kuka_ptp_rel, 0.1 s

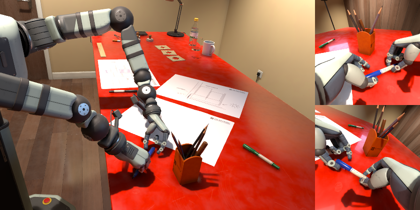R joints 101 -6 53 74 27 12 -3, 574 136 12, -5 41 -91, 100 9 -1, 2, tips 13 29 104, 13 49 105, 6 37 56, -9 34 50. L joints 113 41 13 95 -27 1 -14, 570 208 21, 6 -72 -70, -100 -9 0, 20, tips 12 -16 104, 13 -62 105, 5 -36 62, -8 -34 55. Torso joints 784. Camera 845 -316 525, -40 77 -50, 87 50 7

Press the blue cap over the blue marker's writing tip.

R: GRIP(0.0)
L: PTP_REL {A1 -0.56, A2 -0.07, A3 0.12, A4 -0.30, A5 -0.25, A6 0.08, A7 -0.10}
L: GRIP(17.9)
L: SET_middle({middle_x -1.0, middle_y 0.1, middle_z -0.2})
